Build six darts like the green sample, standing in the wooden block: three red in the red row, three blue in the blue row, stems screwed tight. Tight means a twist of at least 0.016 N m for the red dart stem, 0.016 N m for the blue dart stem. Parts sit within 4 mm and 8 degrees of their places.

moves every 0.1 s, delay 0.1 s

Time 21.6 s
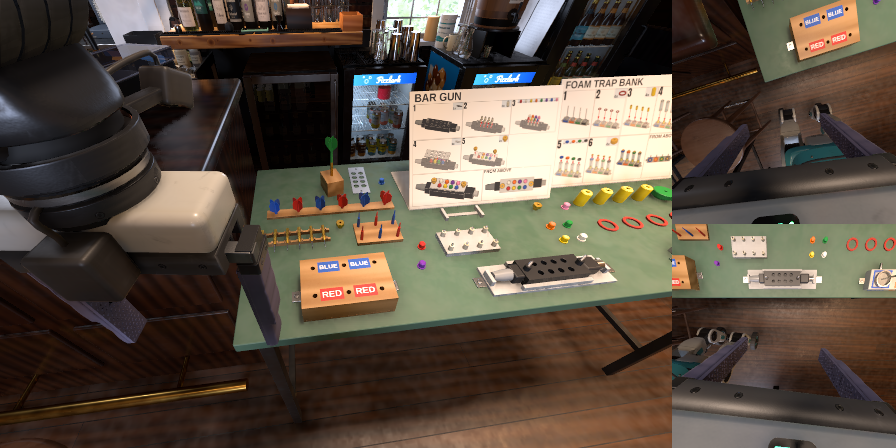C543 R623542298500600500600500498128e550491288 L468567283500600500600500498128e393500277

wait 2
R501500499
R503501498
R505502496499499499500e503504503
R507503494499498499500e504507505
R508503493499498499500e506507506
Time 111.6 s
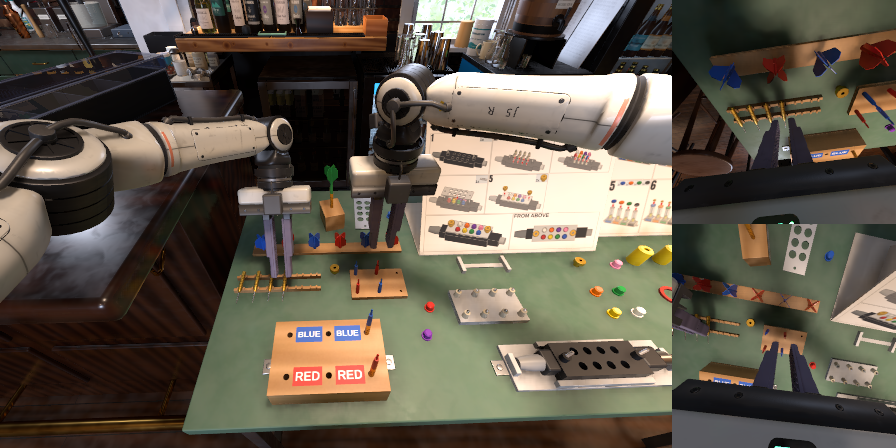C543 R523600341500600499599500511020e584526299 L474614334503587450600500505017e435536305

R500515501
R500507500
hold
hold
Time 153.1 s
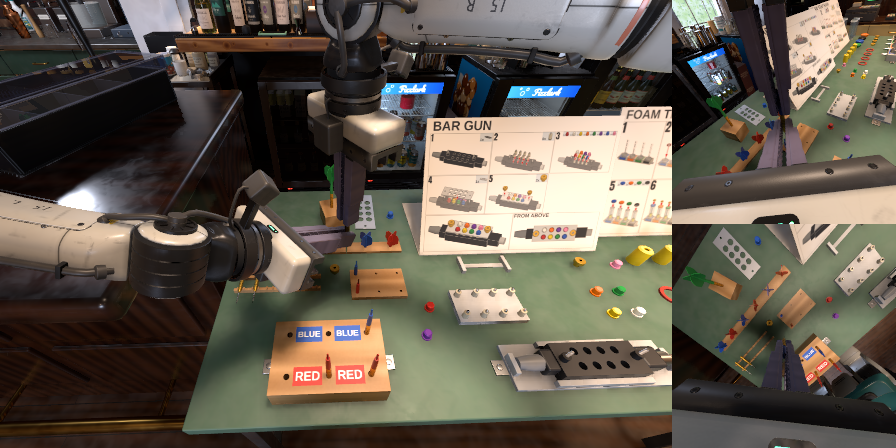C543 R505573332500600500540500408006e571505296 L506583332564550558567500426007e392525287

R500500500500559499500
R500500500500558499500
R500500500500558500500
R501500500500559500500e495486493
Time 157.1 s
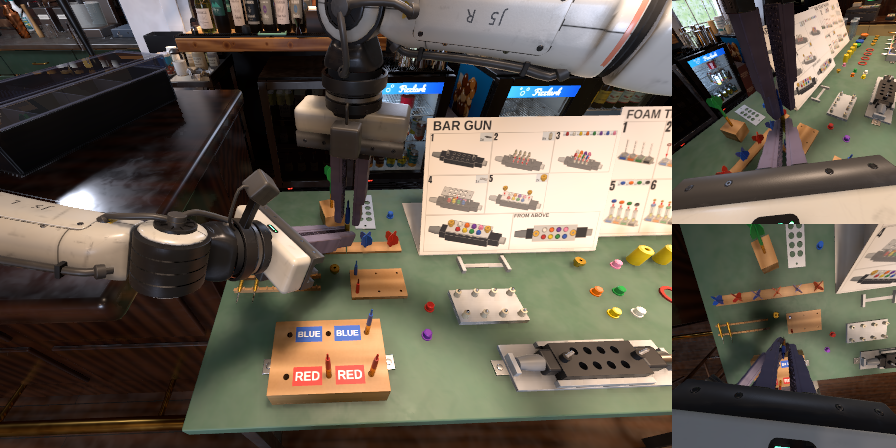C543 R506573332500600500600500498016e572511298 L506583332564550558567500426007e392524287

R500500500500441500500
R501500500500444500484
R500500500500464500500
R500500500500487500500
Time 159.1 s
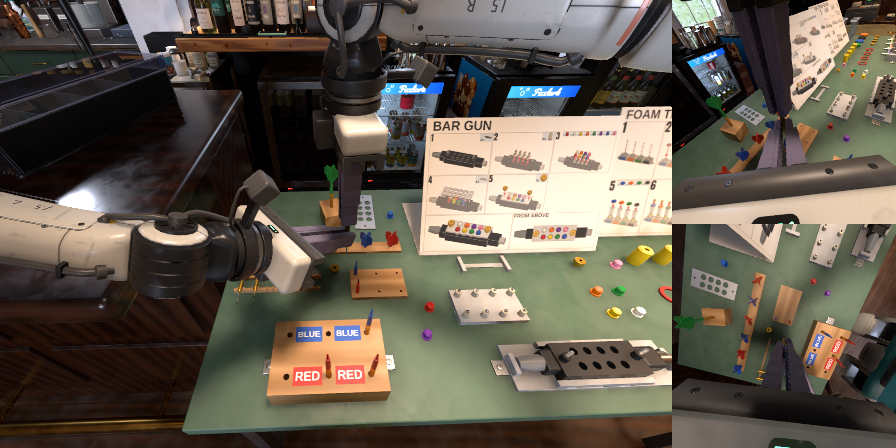C543 R505574332500600500495500400006e571504295 L506583332564550558567500426007e392524287

R500500500500558499500 L499500500500500500500
R500500500500559500500
R501500500501559500500e496486493
R501500500500558499500
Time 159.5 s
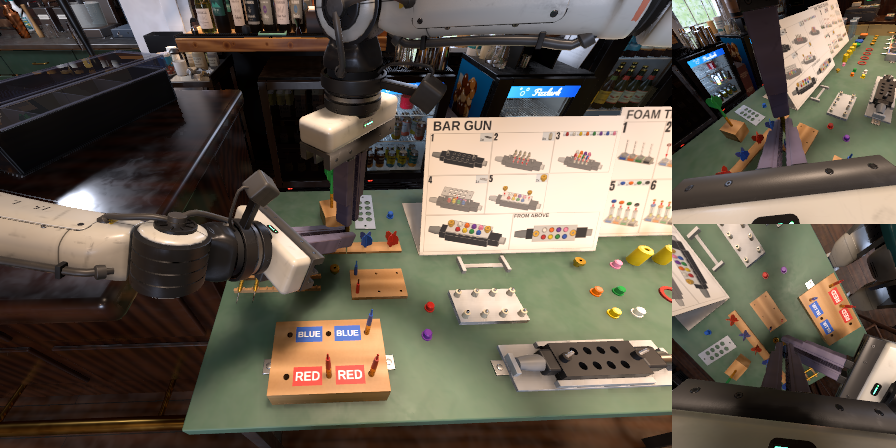C543 R505574332500600500419500441006e569499293 L506583332565550558567500425007e392524287

R500500499500558499500
R500500500500559500500
R500500499500558500500e492485491
R501500499500558499500
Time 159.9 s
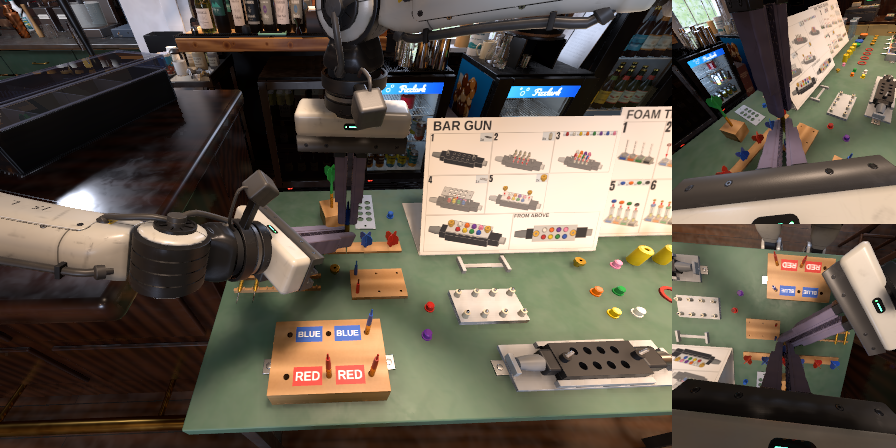C543 R505574332499600500403499526006e566493290 L506583332565550558567500426007e392525287

R500500499500558499500
R500500500500558500500
R500500500500559500500
R500500500500556500500
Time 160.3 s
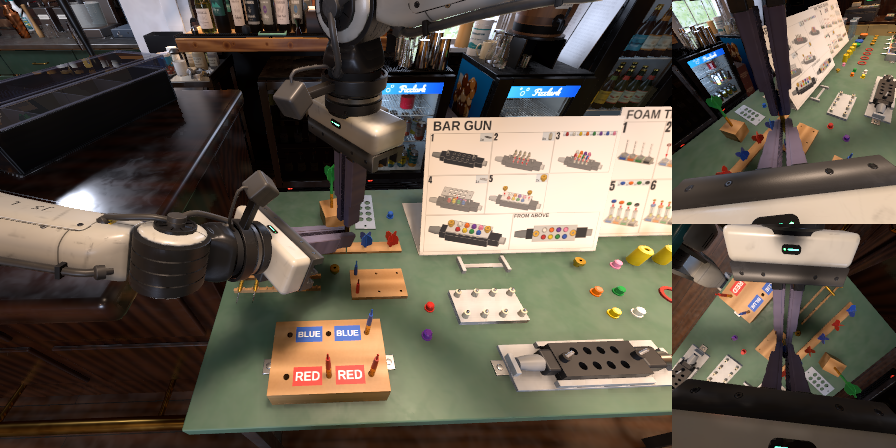C543 R506574332500600500460500592006e562488286 L506583332564550558567500426007e392525287

R500500500500536500500
R500500500500513500500
hold
hold
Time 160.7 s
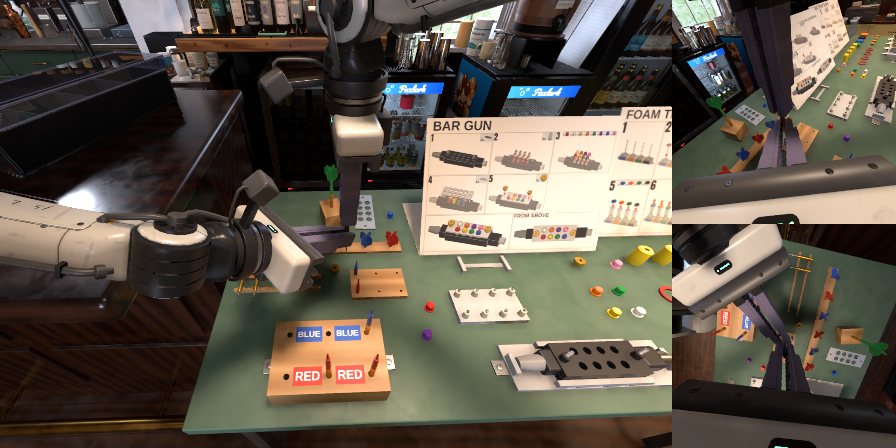C543 R506574332500600500492500600006e560486284 L506583332564550558567500426007e392524287

R500500500500500500510
hold
R500500500
hold
R500500500500488500500
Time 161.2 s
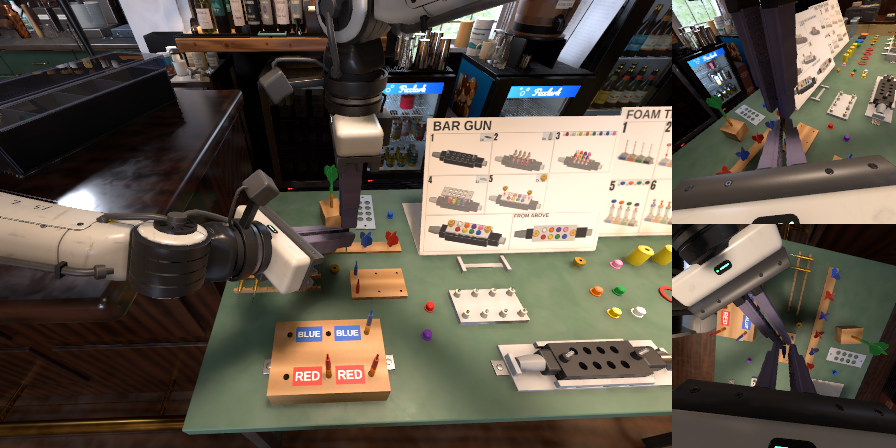C543 R506574332500600500492500600016e560486284 L506583332564550558567500426007e392524287

R500500500500465500500e505506505
R500500500500448500500
R500500500500442500500
R500500500500442500500
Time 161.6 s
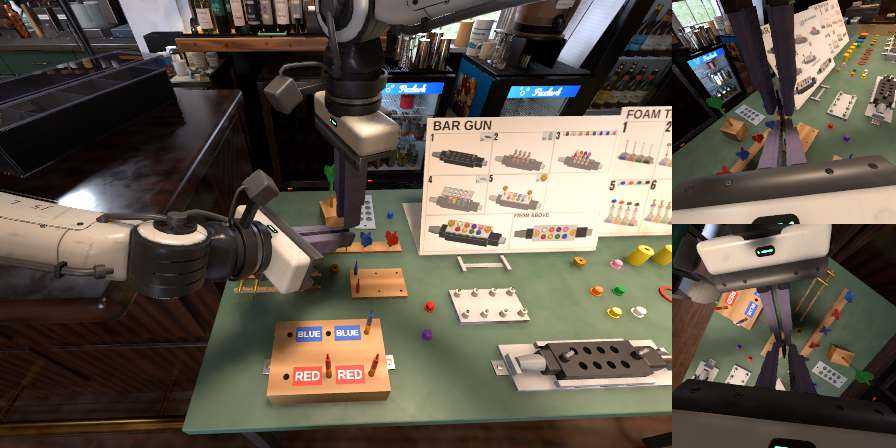C543 R506574332500600500439500579016e564490288 L506583332564550558567500426007e392524287

R500500500500442500500
R500500500500441500500
R500500500500441500500e506511507
R500500500500442500500
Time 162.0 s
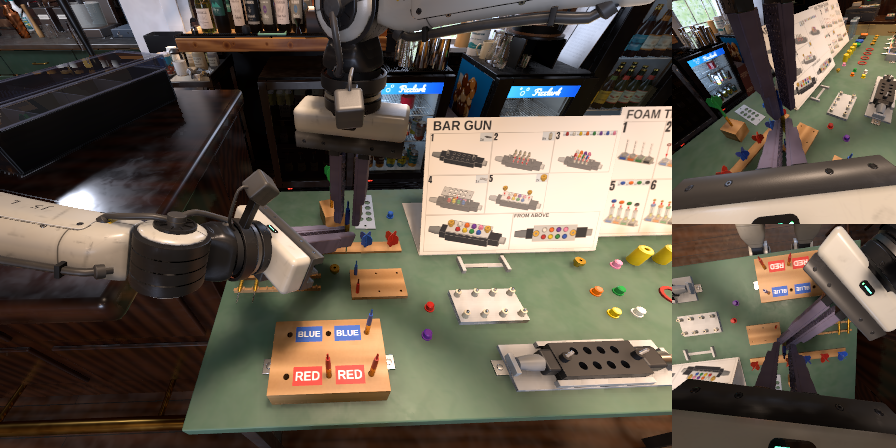C543 R506574332500600500400500501016e568496291 L506583332564550558567500426007e392524287

R500500500500442500500
R500500500500442500500
R500500500500442500500
R500500500500441500500e504509504
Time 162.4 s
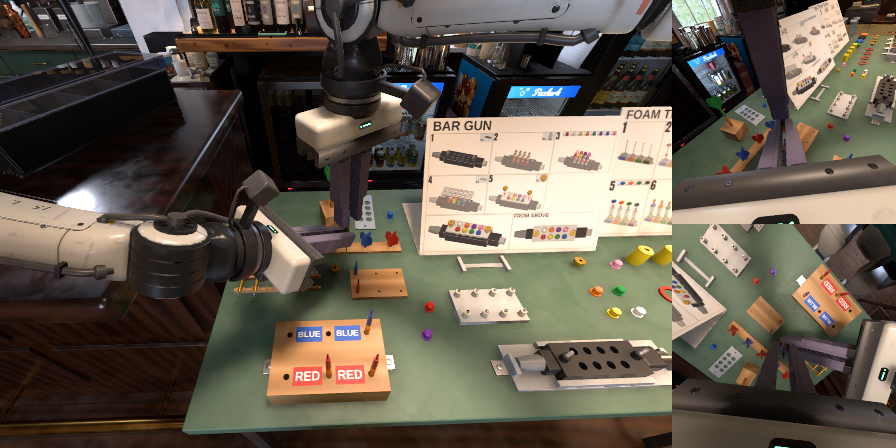C543 R505573332500600500436500423016e570502294 L506583332564550558567500426007e392524287

R500500500500441500500
R500500500500442500500
R500501500500442500500
R500501500500442500500
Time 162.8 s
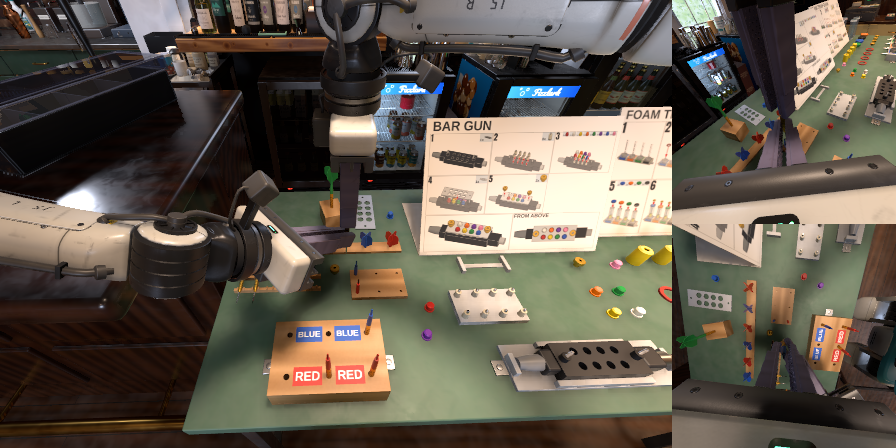C543 R506574332500600500520500402016e572506296 L506584332564550558567500426007e392525287

R500500500500441500500e501507503
R500500500500441500500
R500500500500442500500
R500500500500442499500
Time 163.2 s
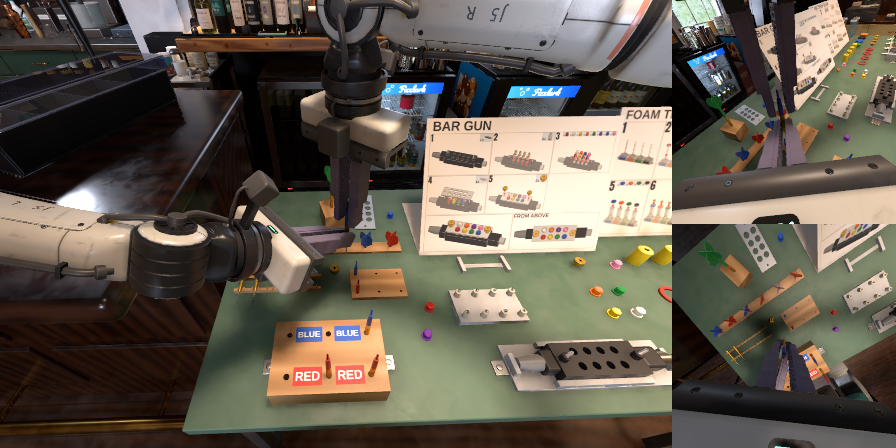C543 R506574332500600500589501455016e573510298 L506584332564550558567500426007e392525287

R500500500500441499500
R500500500500441500500e500506502
R500500500500442500500
R500500500500453500484
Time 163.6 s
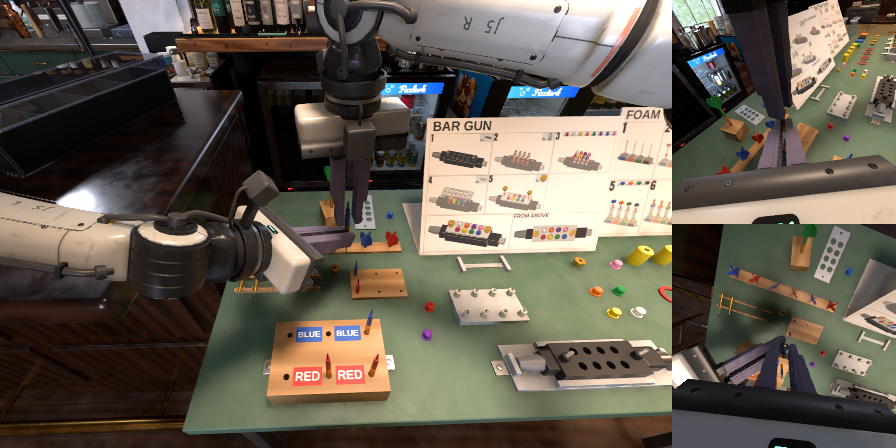C543 R506574332500600500591500541016e573514299 L506583332564550558567500426007e392524287

R500501500500476500500
R500500500
hold
R500500500500512499500
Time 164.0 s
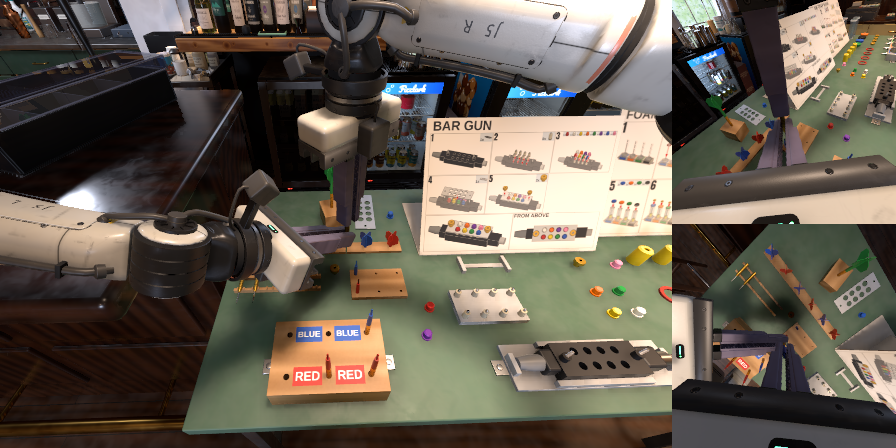C543 R505574332500600500573500568006e573515299 L506583332564550558567500426007e392524287

R500500500500535499500
R500500500500552500500
R500500500500557500500e499490497
R500500500500558500500
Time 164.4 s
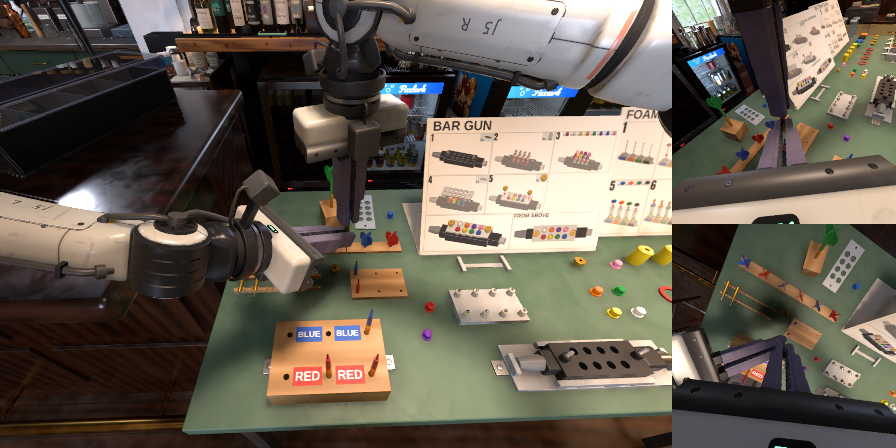C543 R506574332500600500598500518006e572512298 L506583332564550558567500426007e392524287

R500500500500559500500
R500500500500559500500
R500500500500558500500e500490496
R500500500501558500500
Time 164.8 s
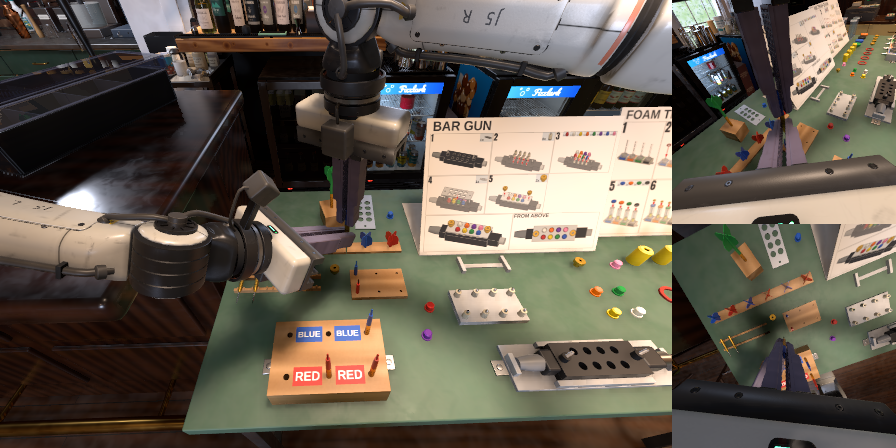C543 R505574332500600500575499434006e572508297 L506584332564550558567500426007e392525287

R500500500501558500500
R500500500500558500500
R500500500500558500500e497489495
R500500500500559500500
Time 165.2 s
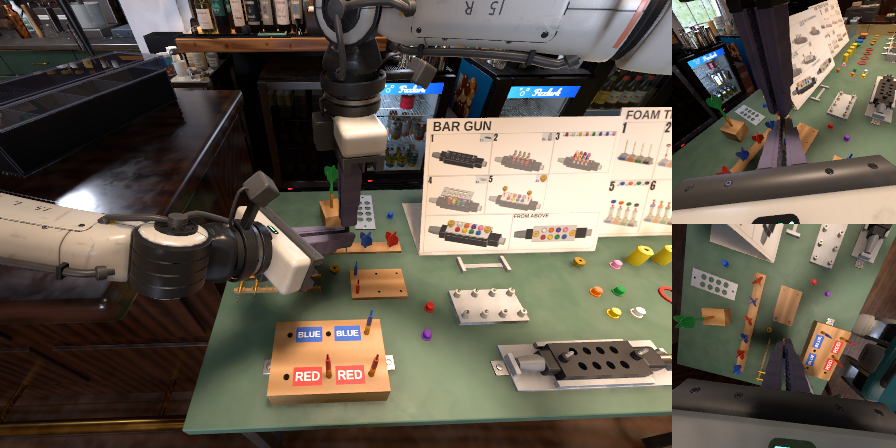C543 R505574332500600500496500400006e571504295 L506584332564550558567500426007e392525287

R500500500500559500500
R501500500500558500500e496487494
R501500500501558500500
R500500500501558499500
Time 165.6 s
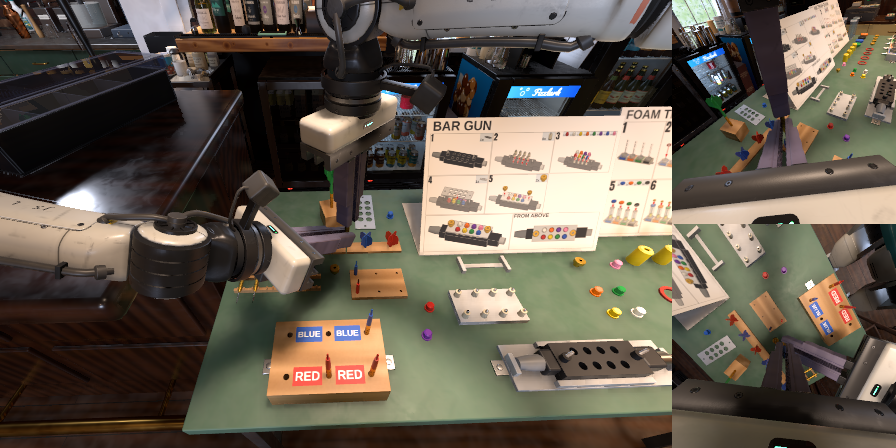C543 R506574332499600500420499440006e570499293 L506583332565550558567500426007e392525287

R500500500500558499500
R500500500500559500500
R500500500500559500500e491485491
R500500500500558499500
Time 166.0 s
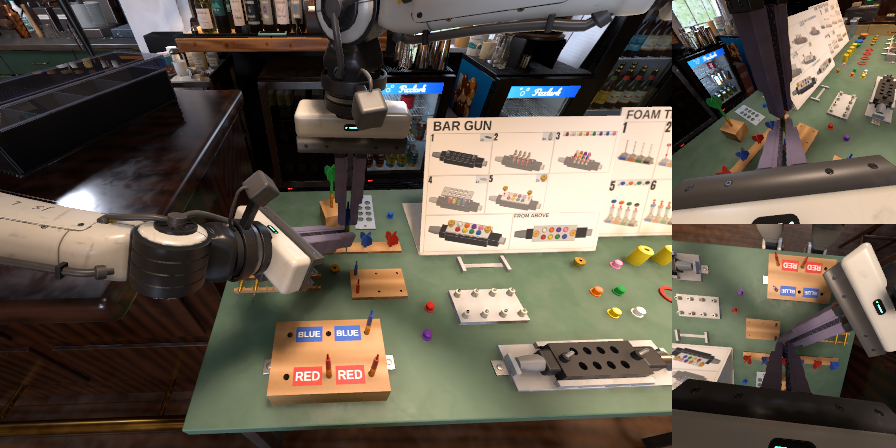C543 R506574332499600500403499526006e566493290 L506584332565550558567500426007e392525287

R500500500500558499500
R500500500500558500500
R501500500500558500500
R500500500500558499500
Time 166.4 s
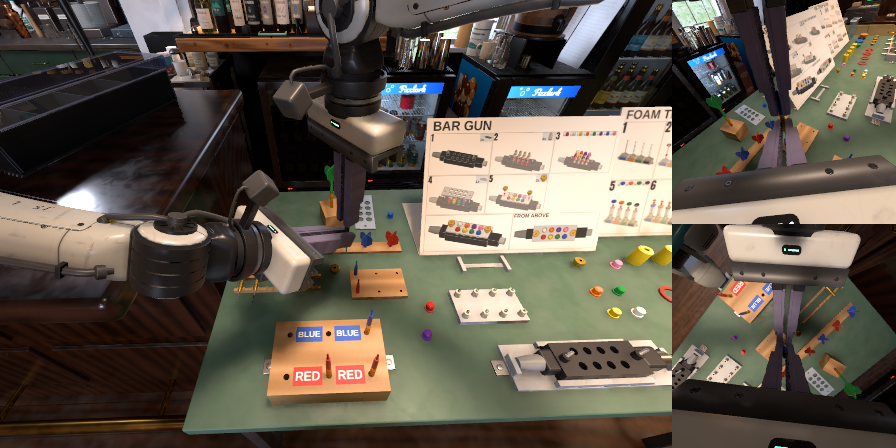C543 R505574332499600500459500591006e562488286 L506583332564550558567500426007e392525287

R500500500500558499500
R500500500500547500510
R500500500500524500500
hold
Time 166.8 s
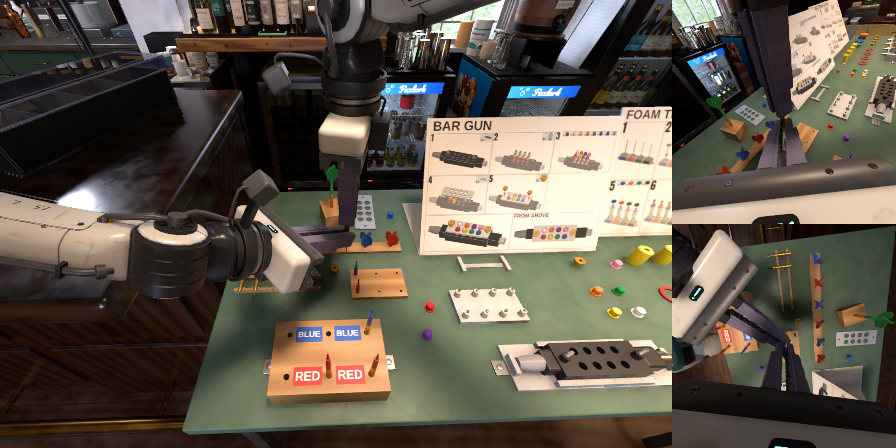C543 R506574332500600500533500594006e558484283 L506583332564550558567500426007e392524287

hold
hold
hold
hold
hold
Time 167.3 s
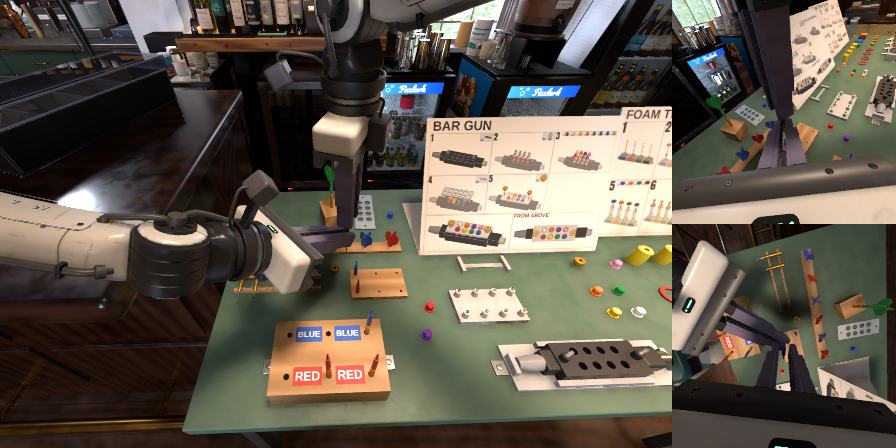C543 R505574332500600500534500594016e558484283 L506583332564550558567500426007e392524287

R500500500500475500500e504502502
R500500500500451500500
R501500500500443500500
R500500500500442500500
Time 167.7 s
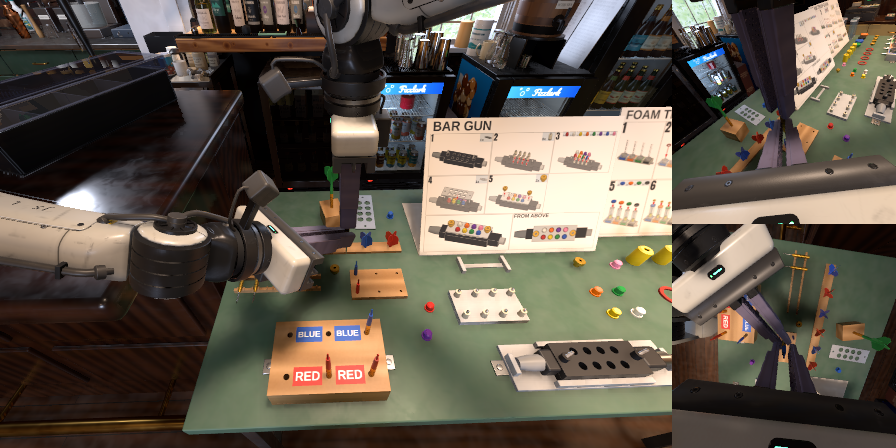C543 R506574332500600500476500597016e561487285 L506584332564550558567500426007e392525287

R500500500500441500500
R500500500500441500500
R500500500500442500500
R500500500500442500500
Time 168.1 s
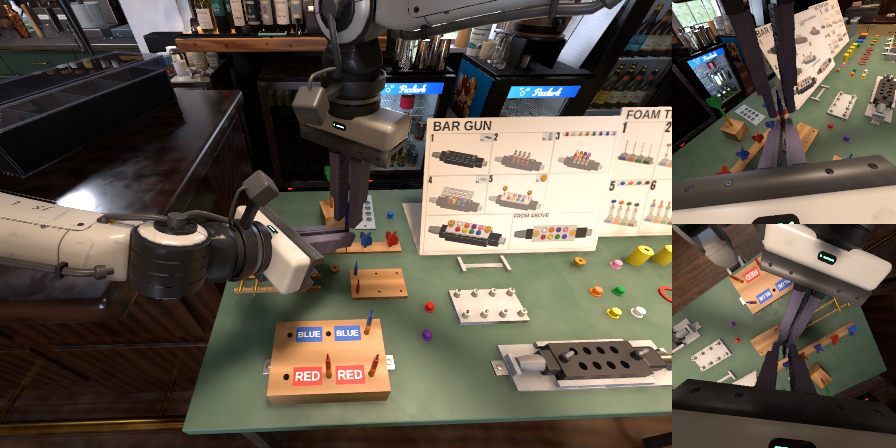C543 R506574332500600500409500542016e566493290 L506584332564550558567500426007e392525287

R500500500500442500500e507511506
R500500500500442500500
R500500500500442500500
R500501500500442500500
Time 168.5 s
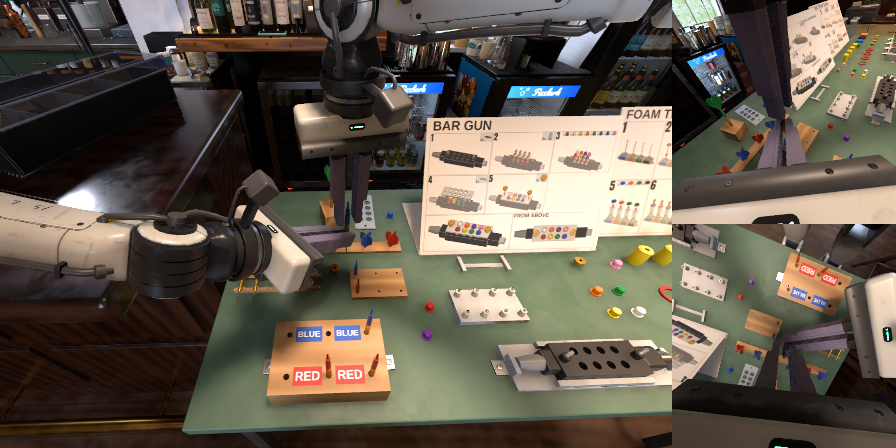C543 R506574332500600500410500456016e569499293 L506583332564550558567500426007e392524287

R500501500500441500500e505510505
R500500500500441500500
R500500500499442500500
R500500500499442500500 L500500500
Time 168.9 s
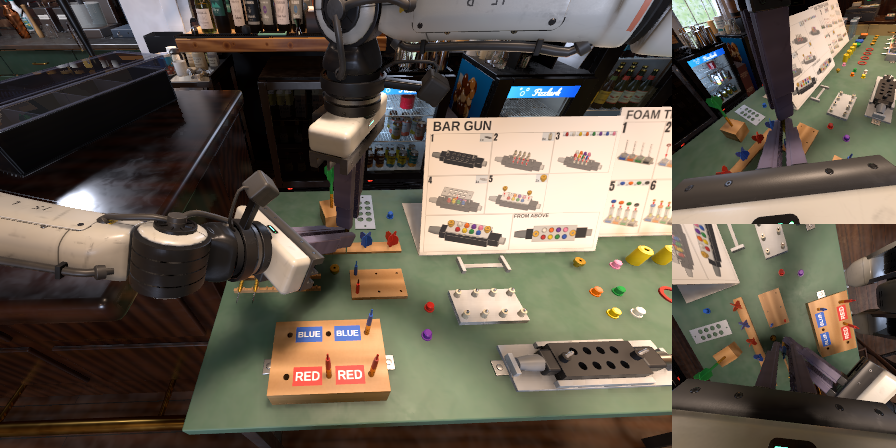C543 R506574332500600500479500402016e571504295 L506583332564550558567500426007e392525287

R500500500500442500500
R500500500500442500500e503507502
R500500500500442500500
R500500500500441500500
